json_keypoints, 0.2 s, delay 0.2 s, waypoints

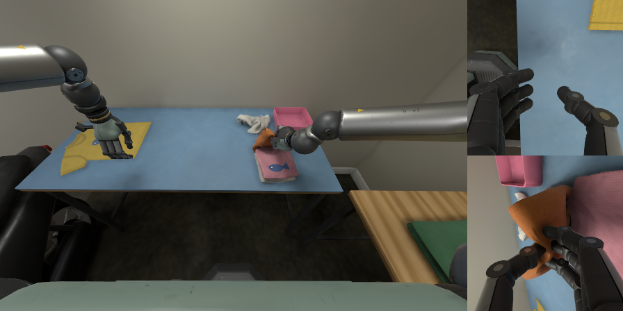R 646 -192 137, 77 7 -63, -63 -6 -78, 4, tips 0 -8 143, 23 6 145, 0 14 148, -23 3 144. L 540 413 165, 0 0 -100, 100 0 0, 32, tips 0 26 145, 23 -24 147, 0 -24 147, -23 -24 146. Base. Head 0 49. Camera 133 1 602, 66 0 -75, 0 -100 0
{"right": {"points": [553.7, -200.3, 212.5, 653.8, -191.7, 145.9, 638.9, -193.2, 127.5], "thumb": [0.0, -7.6, 143.4], "index": [23.0, 6.1, 145.1], "middle": [0.0, 13.9, 147.8], "ring": [-23.0, 3.2, 144.4]}, "left": {"points": [540.0, 412.5, 285.2, 565.5, 412.7, 165.2, 513.7, 412.5, 165.3], "thumb": [0.0, 25.7, 145.2], "index": [23.0, -23.6, 146.5], "middle": [0.0, -23.7, 146.7], "ring": [-23.0, -23.6, 146.4]}, "base": [0.0, 0.0, 0.000], "head": [0.002, 0.849]}

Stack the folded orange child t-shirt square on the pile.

{"right": {"points": [530.0, -203.8, 197.4, 627.5, -194.5, 127.4, 614.6, -195.6, 112.2], "thumb": [0.0, 3.4, 138.1], "index": [23.0, 2.3, 144.1], "middle": [0.0, 2.9, 143.5], "ring": [-23.0, 1.3, 143.6]}, "left": {"points": [540.7, 412.3, 285.3, 565.4, 412.8, 165.0, 513.5, 412.6, 165.6], "thumb": [0.0, 25.5, 145.1], "index": [23.0, -23.7, 146.5], "middle": [0.0, -23.8, 146.7], "ring": [-23.0, -23.8, 146.4]}, "base": [-0.4, 0.0, 0.000], "head": [0.005, 0.850]}
